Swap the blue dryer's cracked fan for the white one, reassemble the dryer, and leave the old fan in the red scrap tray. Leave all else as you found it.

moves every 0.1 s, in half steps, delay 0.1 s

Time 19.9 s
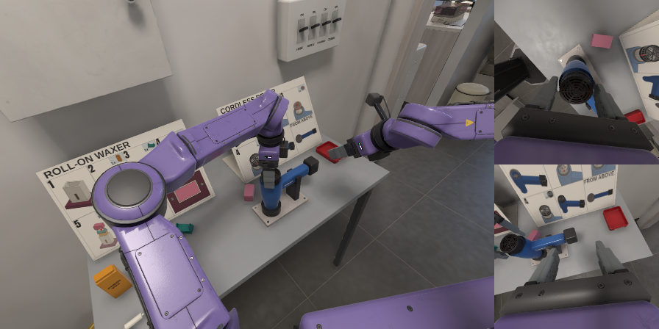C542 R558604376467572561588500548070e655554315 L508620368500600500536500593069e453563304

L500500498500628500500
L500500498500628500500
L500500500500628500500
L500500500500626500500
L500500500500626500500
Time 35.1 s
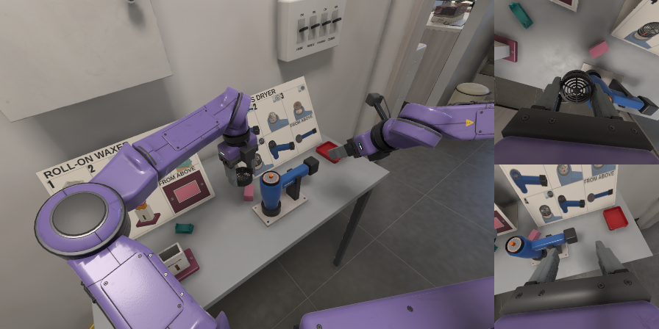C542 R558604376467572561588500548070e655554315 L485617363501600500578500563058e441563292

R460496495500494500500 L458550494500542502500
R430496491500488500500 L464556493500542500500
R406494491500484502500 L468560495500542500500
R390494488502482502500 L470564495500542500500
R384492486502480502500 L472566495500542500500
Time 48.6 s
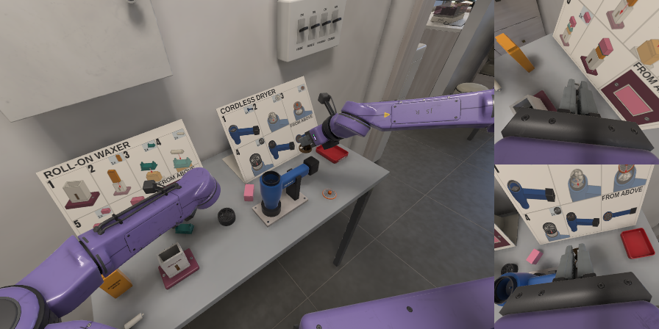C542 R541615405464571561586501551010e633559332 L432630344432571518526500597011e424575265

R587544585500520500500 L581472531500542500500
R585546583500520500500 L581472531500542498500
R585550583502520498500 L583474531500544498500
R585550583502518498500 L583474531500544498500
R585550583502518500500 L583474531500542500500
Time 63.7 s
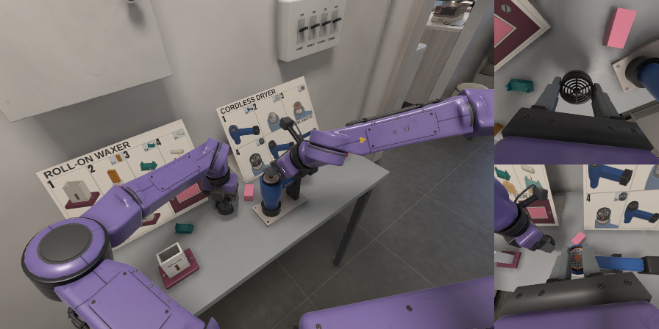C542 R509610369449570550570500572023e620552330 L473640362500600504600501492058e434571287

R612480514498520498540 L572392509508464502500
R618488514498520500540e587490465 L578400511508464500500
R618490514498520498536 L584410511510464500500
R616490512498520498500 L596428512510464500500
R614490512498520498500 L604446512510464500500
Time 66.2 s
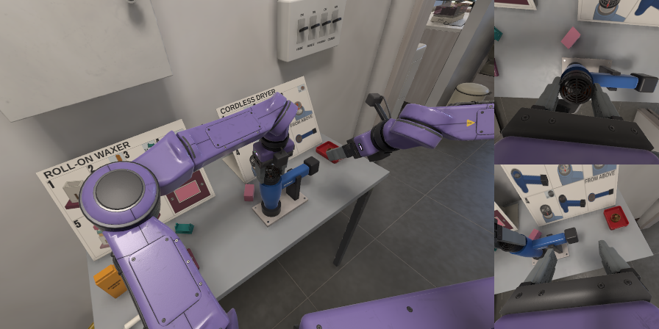C542 R558604375467572561588500548080e655553315 L508619368495599510589500546058e453560301

L502504500486500491500
L502506498488500494500
L500506498490500496500
hold
L500502500498500498500
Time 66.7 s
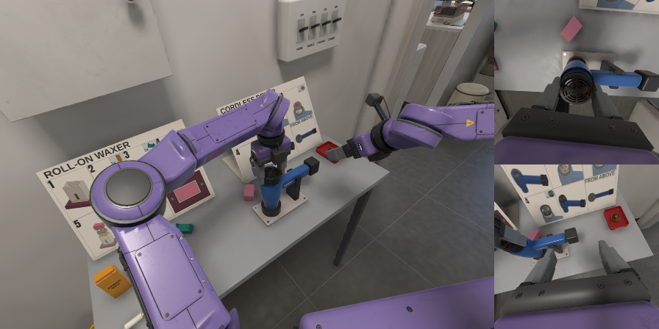C542 R558604375467572561588500548080e655553315 L508619367499600500589500546058e454562303

hold
hold
L500502500500544500500
L500502500500590500500
L500502500500622500500
L500502500500628500500
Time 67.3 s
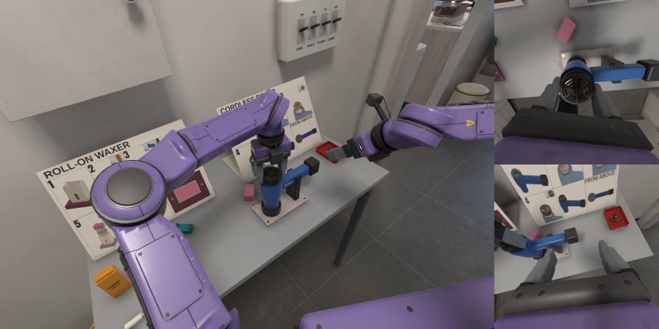C542 R558604375467572561588500548080e655553315 L508620367500600500600500501058e454562303

L500502500500626500500
L500502502500626500500
L500502502500626500500
L500502502500626500500
L500502500500626500500
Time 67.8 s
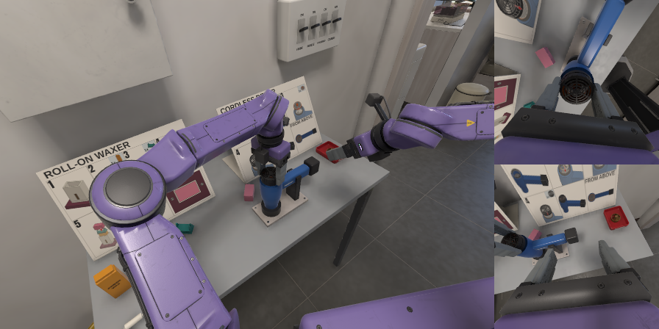C542 R558604375467572561588500548080e655553315 L508620367500600500561500420058e454561303

L500502500500626500500
L500502500500626500500
L500502500500626500500
L500502500500628500500
L500502500500628500500
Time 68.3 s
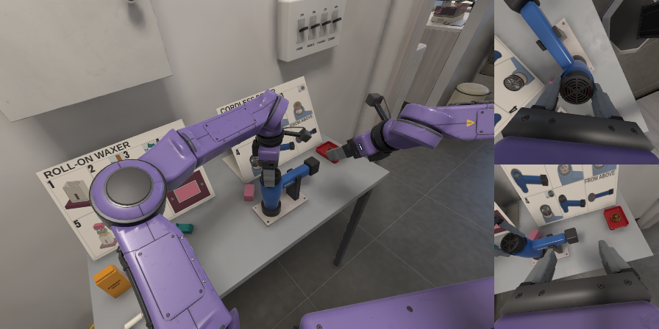C542 R558604375467572561588500548080e655553315 L508620367500600500463500407058e454561303

L500502500500626500500
L500502500500622500500
L500502500502604500500
L500502500500578500511
L500502500500544500500
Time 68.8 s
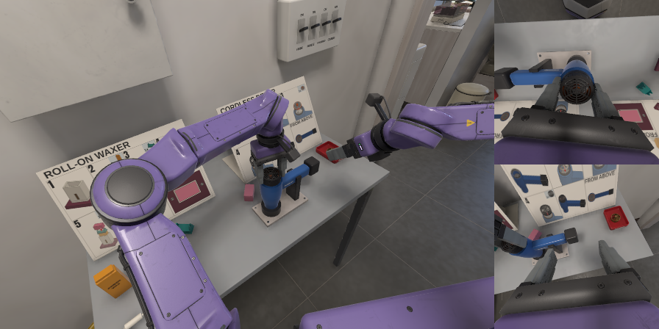C542 R558604375467572561588500548080e655553315 L508620367500600500403500477058e454561303

L500502500500518500500
hold
L500498500500492500500
L500498500500454500500
L500500500500410500500
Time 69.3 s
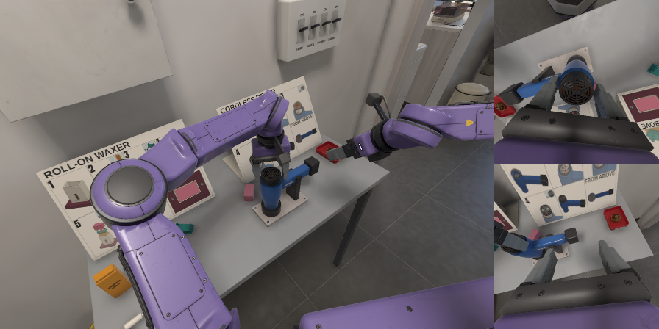C542 R558604375467572561588500548080e655553315 L508620367500600500402500480069e454561303

L500500500500382500500
L500500500500374500500
L500500500500372500500
L500500500500372500500
L500500500502372500500
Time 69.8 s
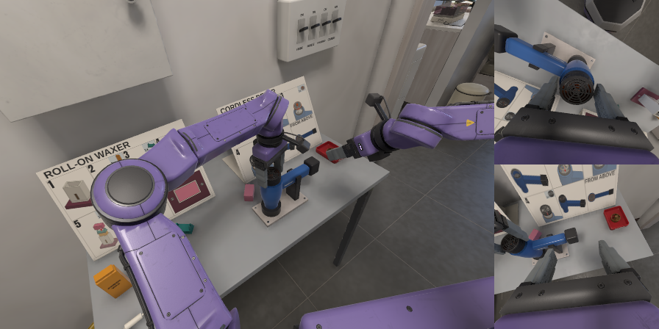C542 R558604375467572561588500548080e655553315 L508620367500600500454500411069e454561303

L500500500502374500500
L500500498500374500500
L500500498500374500500
L500500500500372500500
L500500500500372500500
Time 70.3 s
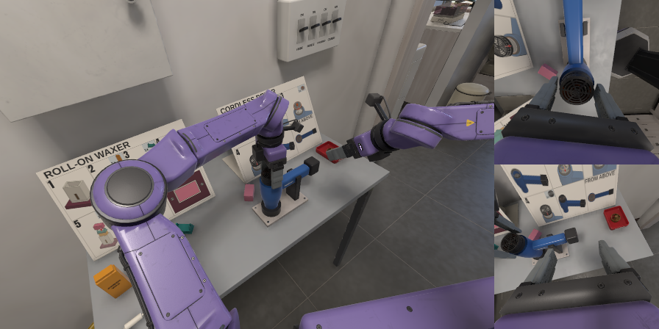C542 R558604375467572561588500548080e655553315 L508620367500600500562500422069e454561303

L500498500500372500500
L500498500500374500500
L500500500500374500500
L500500500500374500500
L500500500500372500500
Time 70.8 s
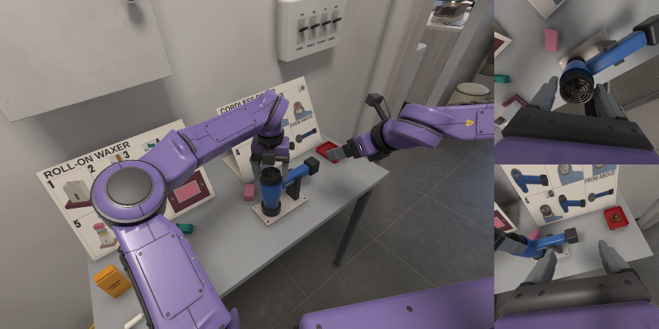C542 R558604375467572561588500548080e655553315 L508620367500600500600500504069e454562303

L500500500500372500500
L500500500500374500500
L500500500500374500500
L500500500500374500500
L500500498500372500500
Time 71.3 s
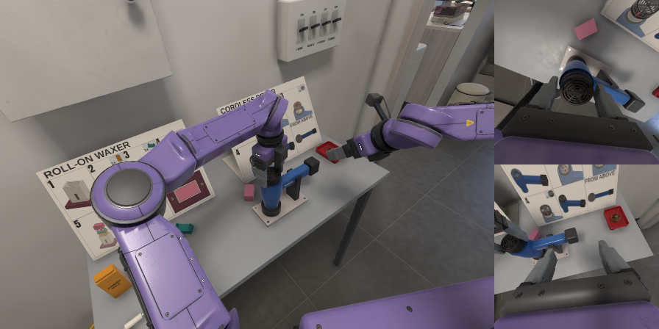C542 R558604375467572561588500548080e655553315 L508620367500600500547500588069e453562303

L500500498500372500500
L500500500500374500500
L500500500500374500500
L500500500498376500500
L500500500498396500500
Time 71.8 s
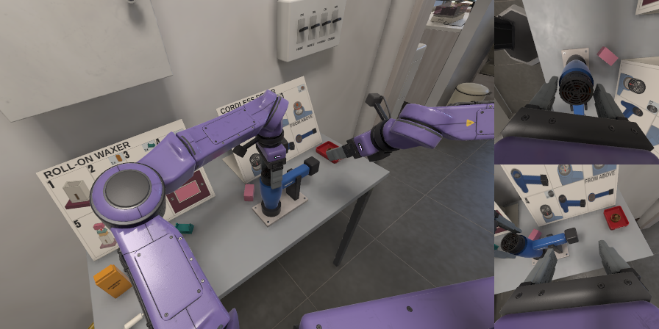C542 R558604375467572561588500548080e655553315 L508620367500600501448500586069e453563303

L500500500500422500500
L500500500500456500500
hold
L500500500500496500500
L502500500500500500460
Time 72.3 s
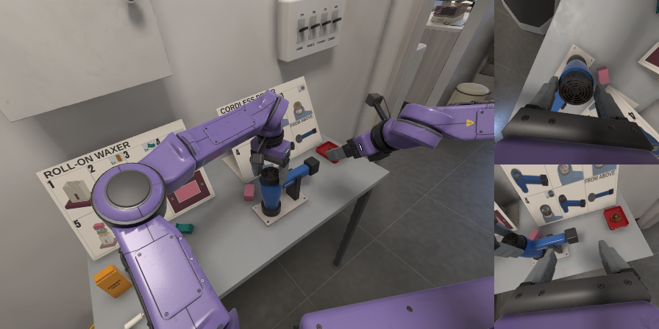C542 R558604375467572561588500548080e655553315 L508620367500600500415500553069e453563304

L502500500500500500460
L500498500500500500460
L500498500500500500490
L500498500500500500490
L500498500500500500490
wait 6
L500498498
hold
